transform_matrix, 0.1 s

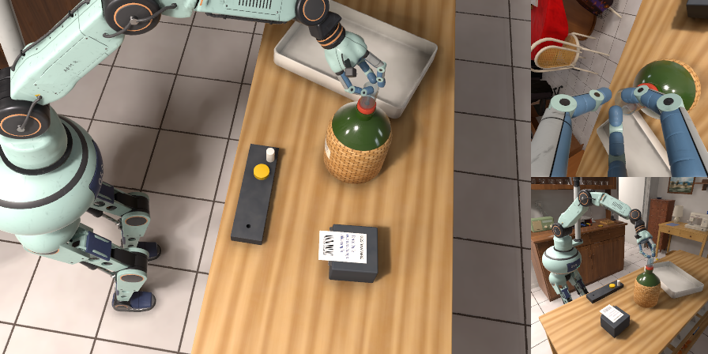R 745 7 336, 61 -26 -74, -67 33 -67, 16, tips 0 -20 147, 14 3 144, -14 2 143. Base. Camera 429 -792 1381, 5 49 -87, 100 -9 0
matrix: -0.417 -0.670 0.614 0.745 -0.908 0.326 -0.262 0.007 -0.025 -0.667 -0.744 0.336; gripper: 0.016; thumb: 0.000 -0.020 0.147; index: 0.014 0.003 0.144; middle: -0.014 0.002 0.143
base: 0.000 0.000 0.000

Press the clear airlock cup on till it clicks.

matrix: -0.420 -0.675 0.607 0.749 -0.907 0.327 -0.264 0.006 -0.020 -0.661 -0.750 0.333; gripper: 0.035; thumb: 0.000 -0.019 0.147; index: 0.023 0.016 0.150; middle: -0.024 0.016 0.149
